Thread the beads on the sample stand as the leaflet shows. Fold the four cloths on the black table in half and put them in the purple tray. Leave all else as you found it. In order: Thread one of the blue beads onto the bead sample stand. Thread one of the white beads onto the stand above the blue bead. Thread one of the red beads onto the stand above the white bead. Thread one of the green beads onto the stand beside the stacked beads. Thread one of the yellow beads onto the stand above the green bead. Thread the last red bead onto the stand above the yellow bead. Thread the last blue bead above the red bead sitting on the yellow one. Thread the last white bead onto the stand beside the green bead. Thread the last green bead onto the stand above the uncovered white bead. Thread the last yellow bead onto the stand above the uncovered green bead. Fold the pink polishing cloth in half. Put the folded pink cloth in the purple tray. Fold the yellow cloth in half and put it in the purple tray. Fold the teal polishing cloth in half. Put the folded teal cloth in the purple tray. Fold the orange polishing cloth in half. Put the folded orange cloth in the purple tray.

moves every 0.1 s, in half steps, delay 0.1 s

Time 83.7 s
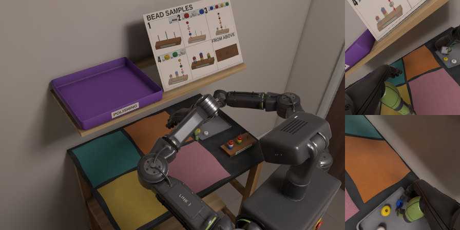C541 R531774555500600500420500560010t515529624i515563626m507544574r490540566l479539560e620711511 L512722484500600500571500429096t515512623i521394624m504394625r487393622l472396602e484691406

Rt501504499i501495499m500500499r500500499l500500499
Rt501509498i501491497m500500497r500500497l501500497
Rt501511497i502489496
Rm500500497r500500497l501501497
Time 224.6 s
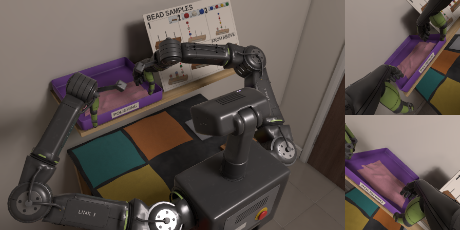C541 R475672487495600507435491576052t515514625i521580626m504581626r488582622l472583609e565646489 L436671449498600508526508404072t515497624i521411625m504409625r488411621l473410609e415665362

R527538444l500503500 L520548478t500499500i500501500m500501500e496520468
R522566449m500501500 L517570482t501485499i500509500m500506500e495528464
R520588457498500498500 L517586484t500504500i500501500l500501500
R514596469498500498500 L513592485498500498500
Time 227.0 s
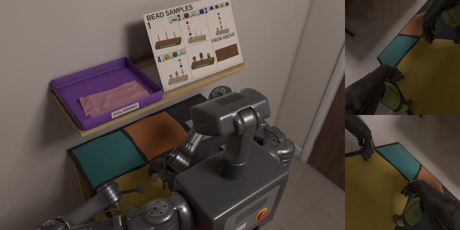C541 R486772463500600500435500576059t515510625i521584626m504584626r488585622l473587609e549694498 L445772435500600500526500403060t515491625i521416626m504415625r488415621l473413609e413700349

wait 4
L502496500
hold
L502496502
hold
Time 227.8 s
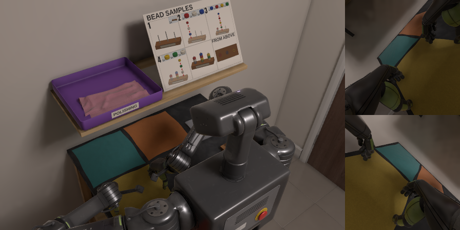C541 R486772463500600500435500576059t515510625i521584626m504584626r488585622l473587609e549695498 L445772435500600500526500403060t515491625i521416626m504415625r488415621l473413609e413700349

hold
R504498501500502500500 L502498500500494498500
R505498503498502502500 L500498500502488498500
R505500503496504503500 L500500500501482496500
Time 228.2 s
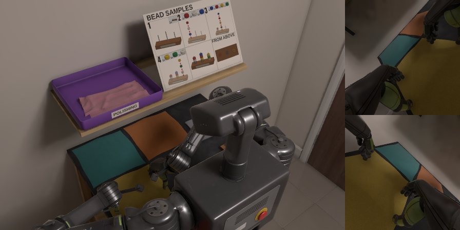C541 R486772463500600500435500576059t515510625i521584626m504584626r488585622l473587609e549695498 L445772436501600500529500404060t515491625i521416626m504415625r488415621l473413609e413700350

R505502505496504503500 L498502500499476496500
R505506505498504502500 L498506500499476496500
R505510505498504502500 L500508500499478496500
R505510503498504502500 L500510500500484498500
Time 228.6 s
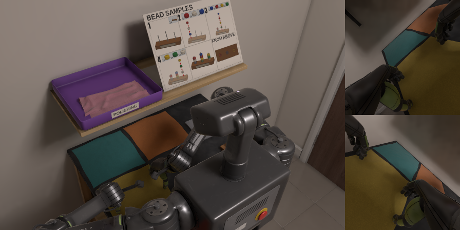C541 R487773464498600498438501578059t515510625i521584626m504584626r488585622l473587609e551696499 L444774436504600500544498410060t515491625i521416626m504415625r488415621l473413609e413702352

R504510501 L500510500500492500500
R502512500 L502512500500496500500
R502514500 L504514499
R502512500 L502512500
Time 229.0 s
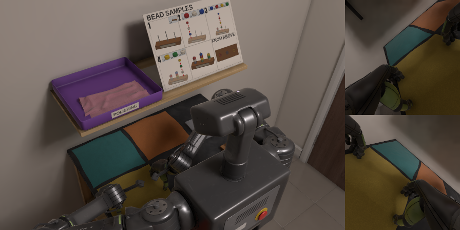C541 R487776465497600497439501579059t515510625i521584626m504584625r488585622l473587609e551698499 L444777436505600501550498414060t515491625i521416626m504415625r488415621l473413609e413704353

R504512499 L504510499
L504510499
Ri500501500 Li500499500
hold
Lm500499502
Rm500502502 L504510497t500499499
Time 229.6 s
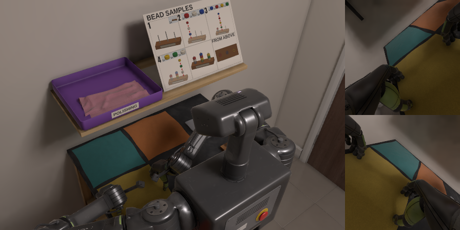C541 R487776465497600498439499579059t515509624i521584625m504583624r488585622l473587609e551699498 L444777436504600502550500413060t515491625i521416626m504417625r488415621l473413609e413704354

Li500498500
Rt500505500i500495500m500496501r500495500l500495500 Lt500496499i500504500m501504501r500505500l500504500
Lt500494500
Rm500495501r500495500l500495500 Lm500505501r500505500l500504500
Ri500495500r500495500l500495500 Lt500495501i500505500r500505500l500504500
Ri500495500m500500501r500495500l500495500 Li500505500m500500501r500505500l500504500
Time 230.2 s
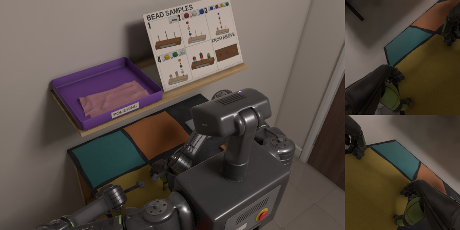C541 R487776465497600498439499579056t515510625i521580626m504582625r488580622l473582609e551699498 L444777436504600502550500413053t515487624i521419626m504418625r488420621l473418609e413704354

R505512497t500505500i500495500r500495500l500495500 Lt500495500i500505500r500505500l500504500
Ri500495500r500495500l500495500 Li500505500r500505500l500504500
Rt500505500i500494500r500495500l500495500 Lt500495500i500506500r500505500l500504500
Rt500505500r500495500l500495500 Lt500495500i500506500m501500501r500505500l500504500
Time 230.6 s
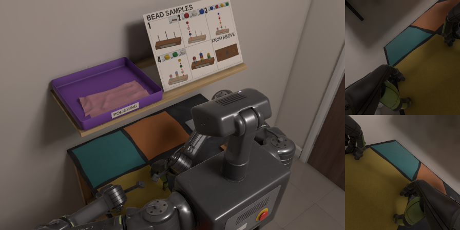C541 R487776465497600499439499579053t515511625i521577626m504583625r488574622l473576609e551699498 L444777436504600502550500413049t515485625i521425626m503417625r488426621l473423609e413704354

Rt500506500i500498500r500495500l500495500 Li500506500r500505500l500504500
Rr500494500l500495500 Lt500494500i500506500r500505500l500504500
Rr500494500l500495500 Li500507499r500504500l500504500
Rt501507499r500494500l500495500 Lt500494499i500503499r500504500l500504500
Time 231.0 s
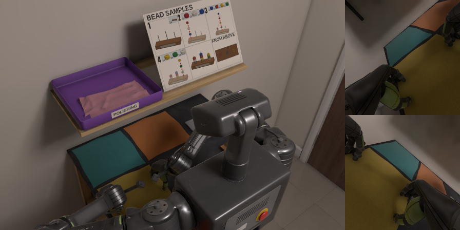C541 R487776465496600498439499579052t514512625i521577626m504583625r488568622l472569609e551699498 L444777436504600502550500414045t515483625i521429626m504417625r488432621l473428609e413704354

Rr500494500l500495500 Lt500493499r500504500l500505500
Rt501507500r500494500l500495500 Lr500504500l500505500
Rt500505500r500494500l500495500 Lt500495500r500504500l500505500
Rt500505500r500494500l500495500 Lt500495500r500504500l500506500
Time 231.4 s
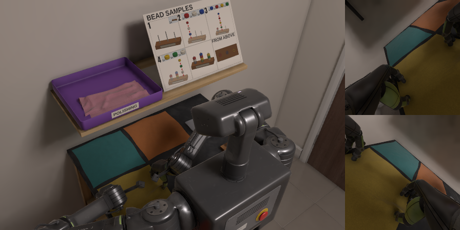C541 R487776465496600499439499579047t515518624i521577626m504582625r488560622l472563609e551699498 L444777436504600502550500414040t515479624i521432625m504417625r488437621l472433609e413704354

Rt500506500r500494500l500495500 Lt500495500r500504500l500506500
Rr500494500l500495500 Lt500494499r500505500l500506500
Rt500503500r500494500l500495500 Lt500493499r500505500l500506500
R504512499t501517497i500489498m500495500r500520499l500518500 Lt500498499i500499500m500500501r500502500l500504500
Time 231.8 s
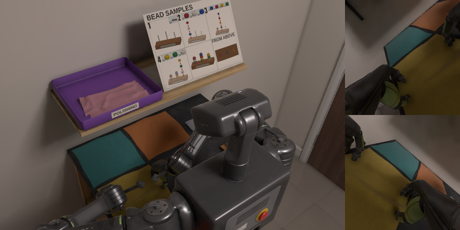C541 R487776465496600498439499579046t515519625i521577626m504583625r488553622l472557609e551699498 L444777436504600502550499414039t515478625i521432625m504416625r488442621l472440610e413704354

Rt503532490i499481496m500491499 Lt502485496i499507498m500504500r500485500l500485500
Rt504543483i499475493m501487498 Lt503470490i499515496m500508499
Rt504531485i499481494m501485498r500504500l501503499 Lt505461483i499521493m500512498
Rt502516492i500488496m501485498r500497500l501497500 Lm500512499r500498500l501497499
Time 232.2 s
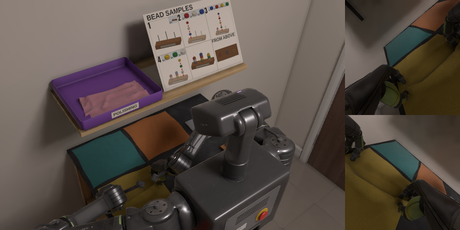C541 R486776465496600499439499579008t517547617i520560622m504580624r488571621l472573610e551699498 L444777436504600502550500413019t516463621i520438623m504418624r488433622l472432610e413704354

R509508492t502513494i500485495m500486498r500495500l501495500 Lt502483491i500513495m501513499r500503500l501502499
Rt502513494i500484495m500489499r500495500l500495500 L506506491t503486493i500515495r500504500l500504500
R507506493496500499500t502514493i500482494m500493499r500495500l500495500 Lt499516509i500497503m500497502r500504500l500504500
Rt502514492i499480493m500496500r500496500l500496500 Lt499515508i500498502r500505500l500505500
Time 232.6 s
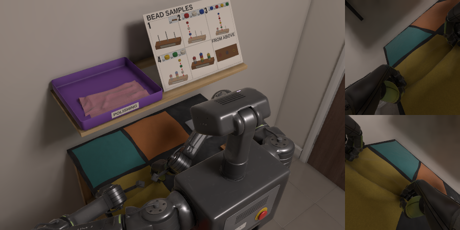C541 R486777465496600498439499579000t517553616i521563624m504565622r488566621l472568609e551699499 L444777437504600502550499413000t516448616i522442623m505427623r488433622l472431609e413704354

Rt502515492i499479493m500496500r500496500l500496500 Lt499512506i499500501r500505500l500505500
Rm500496500 Lt499504503i500502501r500505500l500505500
Rt503516491i499478492m500496499r500498500l500498500 Lr500505500l500505500
R500500500500500500500t503517490i499477491m500495499r500497500l500497500 L502498500500500500500t500498501i500504500r500505500l500505500
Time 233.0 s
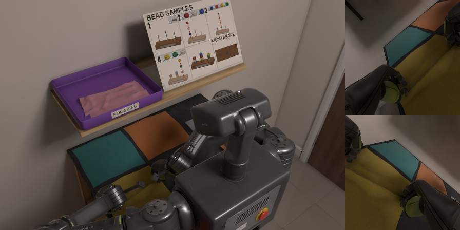C541 R487776465496600498439499579000t517553616i521563625m504562623r488562621l472564609e552699499 L444777436504600502550499413012t515460624i521441625m504424624r488438622l472436609e413704354

Ri499476491 L502500500t500496500i500506500r500505500l500505500
R502500500t503518490 Lt500495500i500506500r500505500l500505500
Rt503519489i499476491m500496498r500499500l500499500 Lt500494500i500506500r500505500l500505500
Rm500495498r500499500l500499500 Li500506498r500505500l500505500
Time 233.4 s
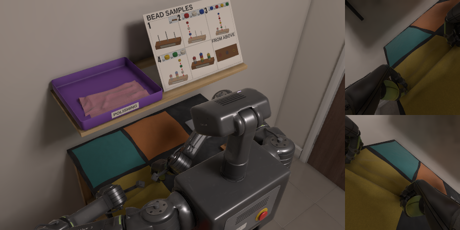C541 R486776465496600498439499579000t516553617i520562625m504561623r488559621l472561609e552699499 L444777436505600502550499413009t515459625i521447626m504422625r488444622l472442609e413704354

Rt504520488i500475490r500498500l500498500 Lt501490496i499507498m500503500r500495500l500497500
Ri499474490 Lt503473488i498516493m500509498r500496500
Rm500494498 Lt506459478i497523489m500513497
Ri500474489r500499500 Lt507458476i498527487m500512497l500499500
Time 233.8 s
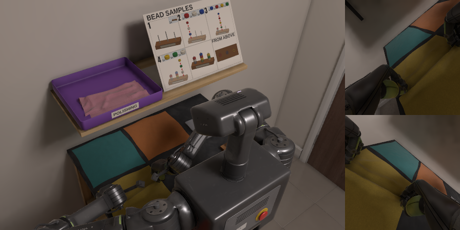C541 R486776465496600498439499579000t516553618i520562626m504561623r488558621l472560609e551699499 L444777436505600502550499413004t513455625i520448626m504424625r488444622l472443609e413704354

Rt504521487r500499500l500499500
Ri497476489m501494498 Lt510475484i498520489r500501500
Rr500499500 Lt510476485i497519489m501507499r500503500l501502500
Rl500499500 Li497519489
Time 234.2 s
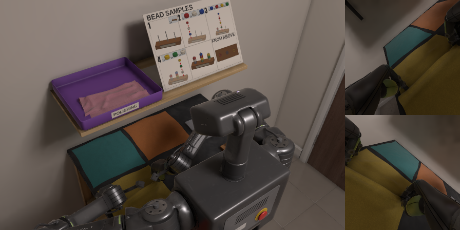C541 R486776465496600498439499580000t514554617i520560626m504562624r488557621l472558609e552699499 L444777436505600502550499413000t510439618i521456623m503431623r488444622l472442609e413704354

Rm500492497r500499500 Lt510475484
Ri498475489 Ll500501500
L502498498t510476485i497517491
Rt505521487 L502494498t508489493i499509495m500509499r500499500l500499500
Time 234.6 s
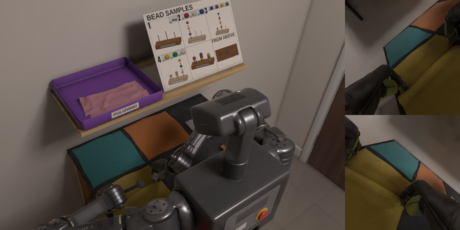C541 R486776466496600498439499580000t514555618i521560626m504561624r488556621l472558609e552699499 L444777436505600502550499413000t509439618i521457623m504431624r488446622l473444609e413704354

L502488500t506512503i501492502m500509501r500497500l500497500
Rr500499500l501499500 L502482502t506522505i501488501m500511500r500496500l500496500
Ri500474489 L502480502t506522505i501486503m501506500r500494500l500494500
Rm501491497 L502484500t505521505i501486503r500495500
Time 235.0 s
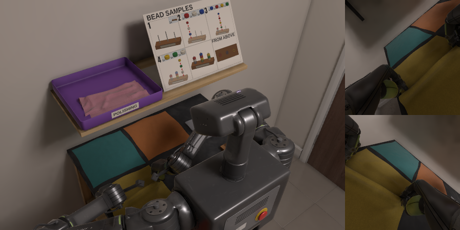C541 R486776465496600498439499579000t513555618i520560626m503561624r488555621l472557609e552699499 L444775436505600502550499413000t510446620i521454623m504437625r488444622l473441609e413703353

Rm501491496 L502488500t504518503i500486502m500496500r500494500l500494500
Rt506522486 L502490500t501510501
Ri500474488 L502492500t500508500i500493500m500494500r500494500l500494500
L502494500l500496500
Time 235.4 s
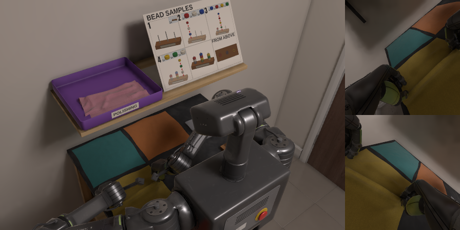C541 R486776465496600498439499579000t513554618i520560626m503561624r488555621l473557609e552699499 L444773436505600502550499413015t515468624i521438625m504437625r488437622l472435609e413702353

L502494502500500502500t500506500i500494500m500495500r500494500l500495500
hold
Rt506522486 L502496502t500506500i500494500m500495500r500495500l500494500
Ll500496500
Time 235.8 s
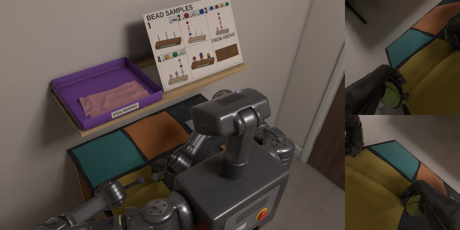C541 R486776465496600498439499579000t514555618i520560626m503561624r488555621l473557609e552699499 L444772436504600502550500413028t514475624i521432625m504431625r488431622l472429609e413702353

L500496500t501506500i500494500m500494500r500494500l500494500
Lr500496500
Lt500507500i500494500m500493500r500493500l500493500
L502498502
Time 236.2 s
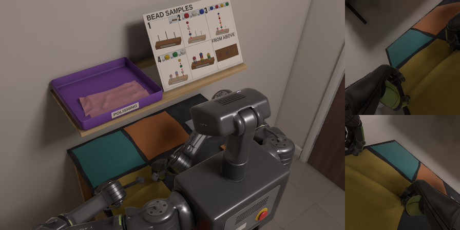C541 R486776465496600498439499579000t514555618i520560626m503561624r488555621l473557609e552699499 L443772437504600502550500413040t515481624i521425625m504425625r488425622l472423609e413702353

L502500502t500507500i500493500m500493500r500493500l501495500
L500500502498500500500l500496500
Lt500505500i500495500m500496500r500496500l500496500
L502502502l500497500
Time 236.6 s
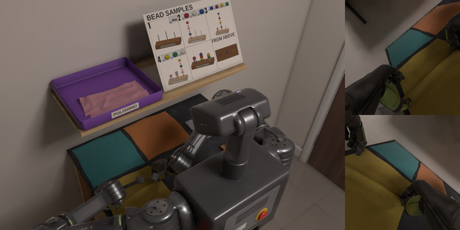C541 R486776465496600498439499579000t514555618i520560626m503561624r488555621l473557609e552699499 L443772437504600501550499413054t515488624i521418625m504418625r488418622l473416609e413702353

L502506500
L502512500m500499500r500499500
L502518500
L504520499
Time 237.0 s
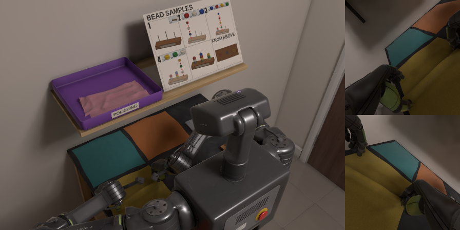C541 R486776465496600498439499579000t514555618i520560626m503561624r488555621l473557609e552699499 L443774437504600501550499413059t515491624i521416625m504416625r488416622l472413609e413703354

L504518499
L502512500
L502508500
L504508497m500499501
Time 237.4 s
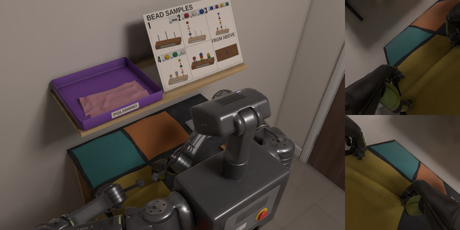C541 R486776465496600498439499579000t514555618i520560626m503561624r488555621l473557609e552699499 L443777437503600502550500413059t515491624i521416625m504417624r488415622l473413609e413705355

hold
Lm500498502
Lt501499501i500499500
hold
Lm500497502
hold
Lm500496502
Lt501496500i500505500m500504501r500505500l500504500
L502508498m500505500
